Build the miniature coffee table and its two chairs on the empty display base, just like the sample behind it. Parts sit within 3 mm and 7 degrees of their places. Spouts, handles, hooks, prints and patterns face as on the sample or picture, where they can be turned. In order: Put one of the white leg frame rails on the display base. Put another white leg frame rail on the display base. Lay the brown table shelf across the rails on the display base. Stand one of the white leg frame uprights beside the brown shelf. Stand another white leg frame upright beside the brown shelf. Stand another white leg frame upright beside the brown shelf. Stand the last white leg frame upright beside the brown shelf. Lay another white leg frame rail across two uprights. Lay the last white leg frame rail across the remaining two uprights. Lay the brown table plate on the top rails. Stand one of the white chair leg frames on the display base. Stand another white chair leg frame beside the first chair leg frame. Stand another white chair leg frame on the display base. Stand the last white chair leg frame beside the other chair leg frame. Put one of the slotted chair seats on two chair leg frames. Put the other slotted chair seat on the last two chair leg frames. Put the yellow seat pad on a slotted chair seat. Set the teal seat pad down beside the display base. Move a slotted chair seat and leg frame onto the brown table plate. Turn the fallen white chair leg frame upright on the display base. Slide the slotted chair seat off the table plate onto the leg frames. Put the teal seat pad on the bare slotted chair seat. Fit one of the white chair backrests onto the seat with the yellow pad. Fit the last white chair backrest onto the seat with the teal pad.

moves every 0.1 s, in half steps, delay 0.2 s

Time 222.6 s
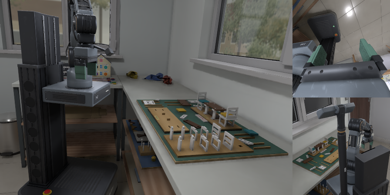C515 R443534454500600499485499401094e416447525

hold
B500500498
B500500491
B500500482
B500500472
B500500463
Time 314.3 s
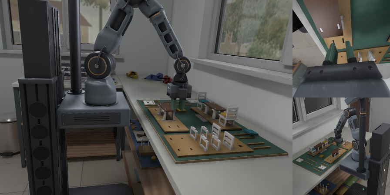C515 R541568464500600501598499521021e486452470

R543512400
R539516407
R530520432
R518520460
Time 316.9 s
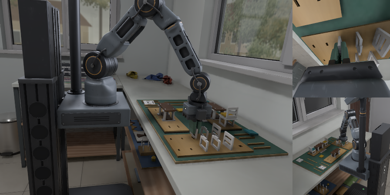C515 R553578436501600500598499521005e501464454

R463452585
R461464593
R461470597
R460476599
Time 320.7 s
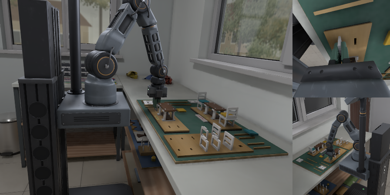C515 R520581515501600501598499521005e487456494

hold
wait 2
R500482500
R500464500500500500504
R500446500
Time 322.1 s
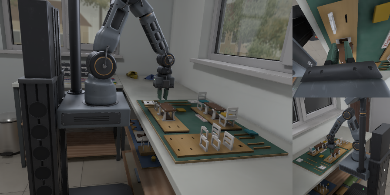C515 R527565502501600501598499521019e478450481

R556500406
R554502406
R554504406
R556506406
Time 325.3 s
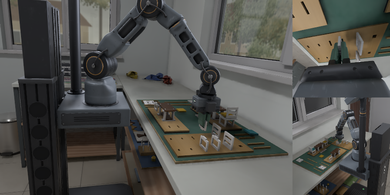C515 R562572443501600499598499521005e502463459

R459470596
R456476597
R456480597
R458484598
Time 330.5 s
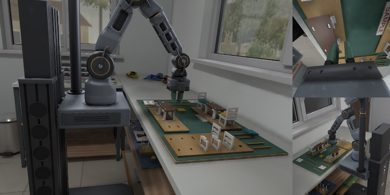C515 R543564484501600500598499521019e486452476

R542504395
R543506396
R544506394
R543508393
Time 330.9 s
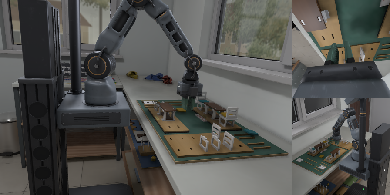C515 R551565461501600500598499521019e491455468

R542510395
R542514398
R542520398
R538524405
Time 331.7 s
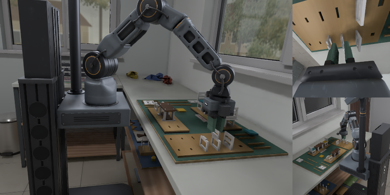C515 R567571420500600500598500521019e506470448

hold
hold
hold
R502514501
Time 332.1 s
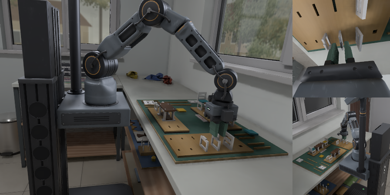C515 R568573417501600499598499521019e507472446

R502530501
R500538500
R500532500500500500481
R500524500
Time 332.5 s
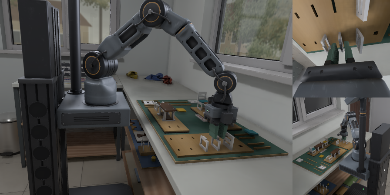C515 R568576418501600499598500521019e508473446

R500516500
hold
hold
hold
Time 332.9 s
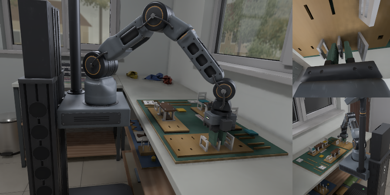C515 R569581418501600499598500521019e510476445

hold
hold
hold
R500486500
R499470502
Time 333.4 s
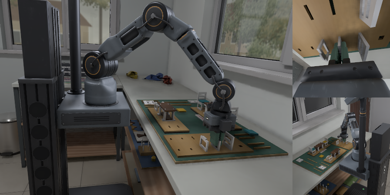C515 R568582418501600499598500521005e510476445

R490460513
R478458527
R458464545
R441472563
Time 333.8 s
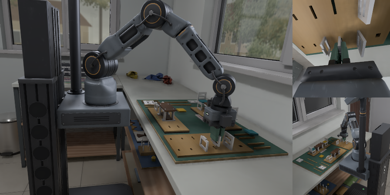C515 R568576419501600499598499521005e508473446

R434482575
R431488576
R431496576
R431502576
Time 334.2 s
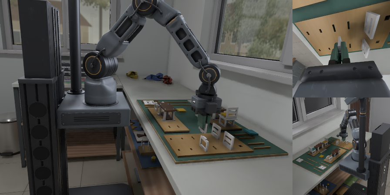C515 R557570431501600499598499521005e499462454

R431506576
R432512574
R442520566
R454526552
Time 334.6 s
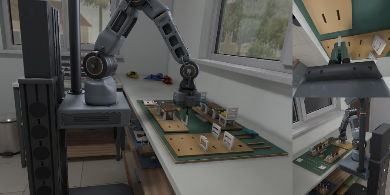C515 R542570447501600499598499521005e490455462

R473528531
R489526512
R498516503
R500506500
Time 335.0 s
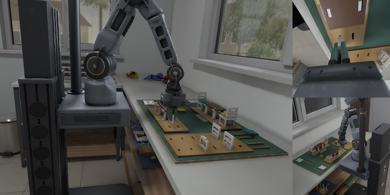C515 R532575458501600499598499521005e488453466

hold
hold
R500500500
hold
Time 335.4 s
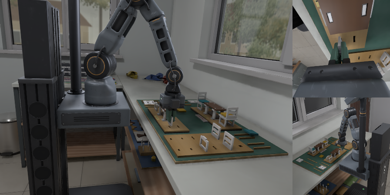C515 R532578459501600500598499521005e490454466

R500504500
R502512501
R502516501
R499512497
R498508496
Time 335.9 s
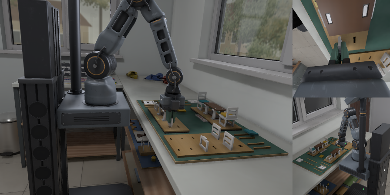C515 R532579459501600500598499521005e491455466

R500510500
R502508501
hold
hold
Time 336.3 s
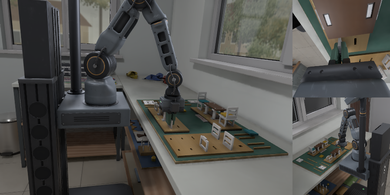C515 R532581459501600500598499521005e493456465

R500504500501500498510
hold
hold
hold
hold
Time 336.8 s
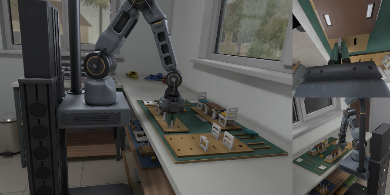C515 R532581459501600500598499521011e493456465

hold
hold
hold
hold
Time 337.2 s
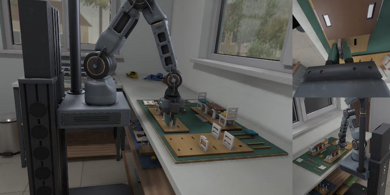C515 R532582459501600500598499521015e493456465

hold
hold
hold
hold
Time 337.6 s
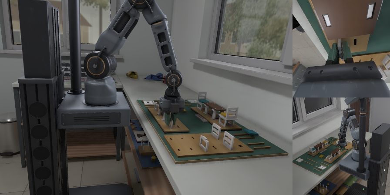C515 R532582459501600500598499521015e493456465

hold
hold
hold
R500484500
R500468500500500500504
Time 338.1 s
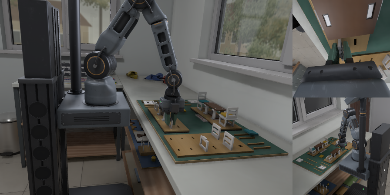C515 R532582459501600500598499521015e493456465

R501456498
R504452493
R519462471
R533476447
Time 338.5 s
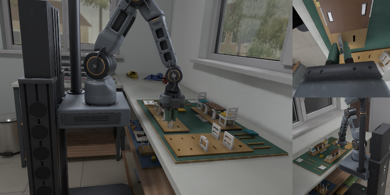C515 R532576459502600500598498521016e488453466

R544486426
R549490415
R551494411499500502500
R552498412
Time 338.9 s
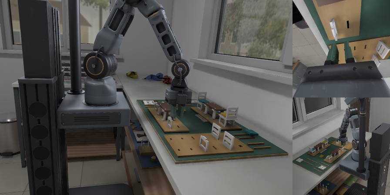C515 R538570449501600500598499521019e487453462

R552502412
R551504411
R547508418
R540512433
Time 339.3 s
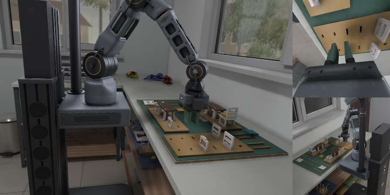C515 R549569430500600500598500521019e494459454

R526516459
R512520484
R502514497
hold
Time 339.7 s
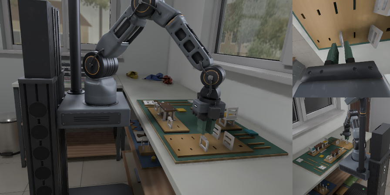C515 R557571416500600500598500521019e500466446

hold
hold
R500514500
R500530500498502499500
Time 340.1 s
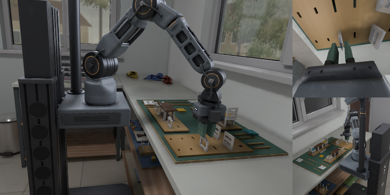C515 R557573415500600500598500521019e501467446

R500536500
R499532502500500500481
R500524500
R500516500
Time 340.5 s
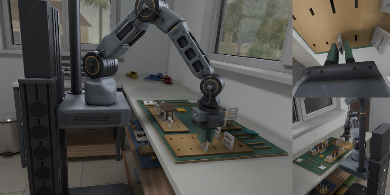C515 R557579415501600499598499521019e503469445

R500508500
hold
hold
R502488501
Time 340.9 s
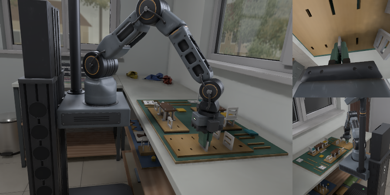C515 R557582415501600499598499521006e505471444

R499476506
R492470526
R484474548
R477478572
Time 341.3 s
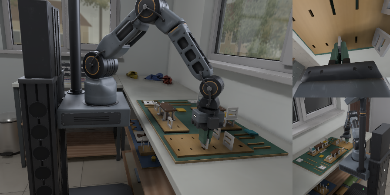C515 R557578416501600499598499521005e504470444

R471484587
R467492594
R466496596
R466498596
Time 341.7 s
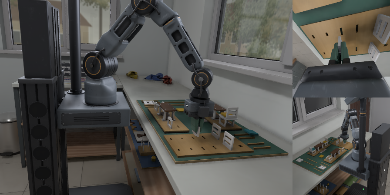C515 R552574432501600499598499521005e499463452

R467500594
R471504587
R476508574
R483514546
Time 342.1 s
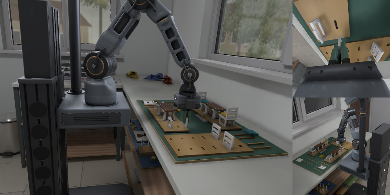C515 R545574452501600499598499521005e495457462

R494518519
R500514504
hold
R500500500
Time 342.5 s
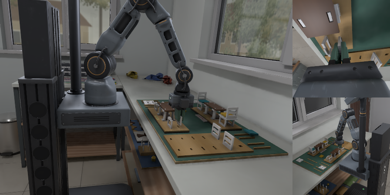C515 R542577461501600500598499521005e495457467

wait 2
R500508500
R500514500
R500514500
R499510497
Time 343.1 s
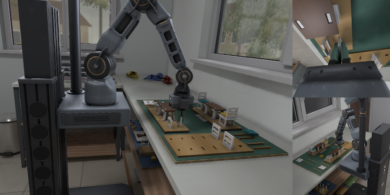C515 R542578461501600500598499521005e496457467

R499510497
R500510500
R502506501
hold
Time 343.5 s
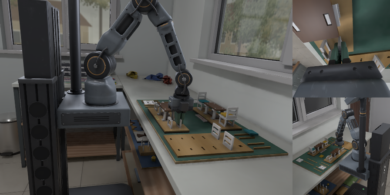C515 R542581461501600500598499521005e498459466

hold
R500504500501500498510
hold
hold
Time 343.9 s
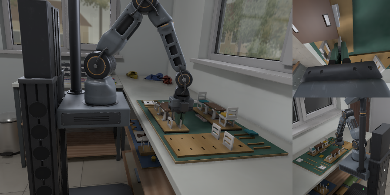C515 R542581461501600500598499521005e498459466

hold
hold
hold
hold
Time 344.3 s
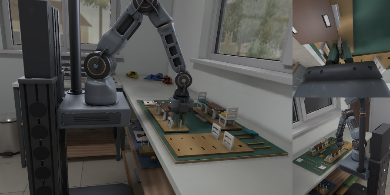C515 R542581461501600500598499521015e498459466

hold
hold
hold
hold
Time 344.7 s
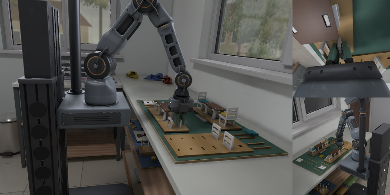C515 R542581461501600500598499521015e498459466

hold
R500482500
R500462500
R500436500
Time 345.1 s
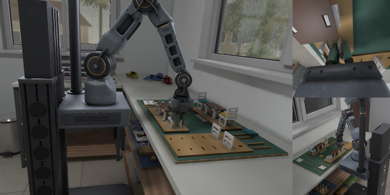C515 R542580461501600500598499521015e497458466

R501424503499500502540
R504436514500498500540
R511462529500494500540
R521486556500486500540
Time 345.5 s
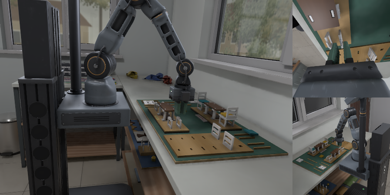C515 R542566462502600500598498521018e487452468

R529498579501474498540
R530504589501466498533
R532504590499464497500
R533504588499462497500
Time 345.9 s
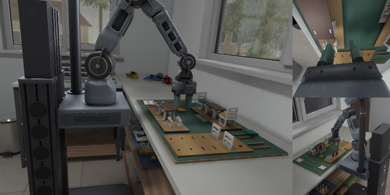C515 R547564474502600500594498534050e487453472

R531506587501462498500
R531506587501462498500
R532508590502462497500
R532508590500462496500
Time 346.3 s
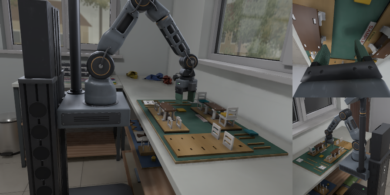C515 R553565493503600500581497559069e492456479

R531508587499464497500
R531508587499464497500
R531508587499462497500
R531508587499462497500
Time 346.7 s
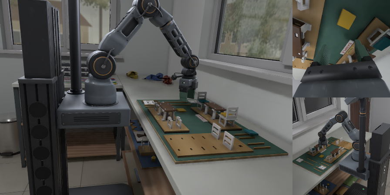C515 R560567512505600501562496578069e497460488

R531510587499464497500
R531510587500464496500
R531510587499462497500
R531512587499462497500
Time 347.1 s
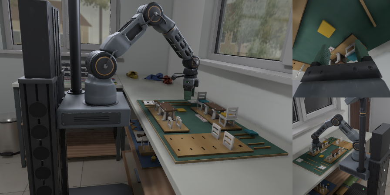C515 R568569533507600501535496594069e504470499

R531514587499464497500
R531514587499464497500
R529516586499462497500
R529518586499462495500
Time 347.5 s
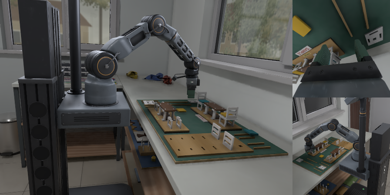C515 R573571549508600502511497599069e507478507

R530520584499464495500
R528524576499470497500
R525528565499478497500
R517526542499486497500
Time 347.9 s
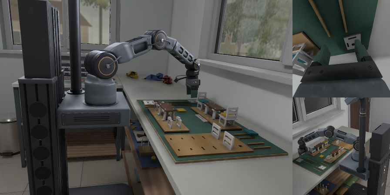C515 R580576569510599503482499598069e512500518

R509522524
R504512509
hold
hold
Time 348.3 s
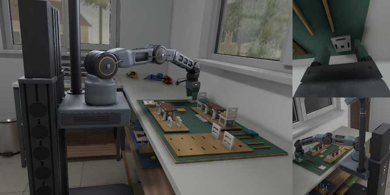C515 R582580575511599503475500597069e513512521

hold
hold
R500510500
R500520500500498500500
R500526500
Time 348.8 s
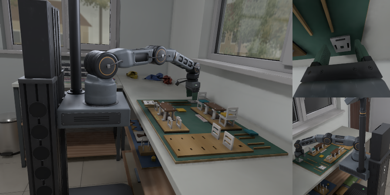C515 R582581576511599503476500597069e513513521

R500524500500500500460
R501518498500500500460
R500510500500500500460
R500504500
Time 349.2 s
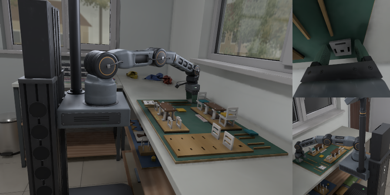C515 R582585576511599503475500597069e514516522

R500502500500500500460
R500500500500500500460
R500500500500500500490
R500500500500500500490
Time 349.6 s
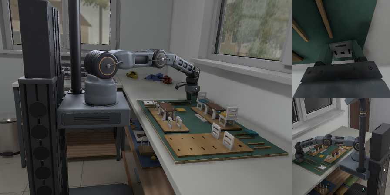C515 R583587576511599503475500597055e514517522

R500500500500500500490
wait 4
R498486496500502500500
R492470491500506500500
R480460479502518501500
R467462469501528503500
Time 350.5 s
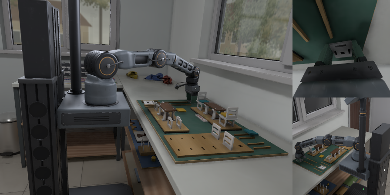C515 R582585575511599503476500597055e513512521

R459468463501536503500
R455474458501538503500
R454480455500538504500
R454482455498538503500
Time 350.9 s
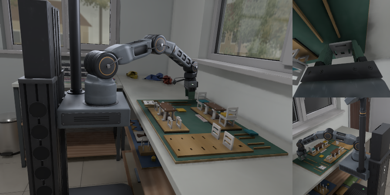C515 R576578570511599502494499600055e510497519

R453486457499538502500
R451488456499538502500
R451490456499538502500
R454490455499538502500
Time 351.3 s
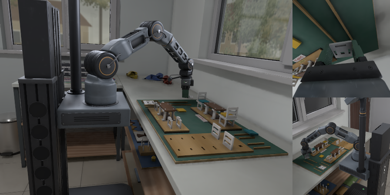C515 R566574561509600500522498598055e505482514

R454490455499538502500
R452492454499538502500
R451494456499538502500
R451494456499538502500
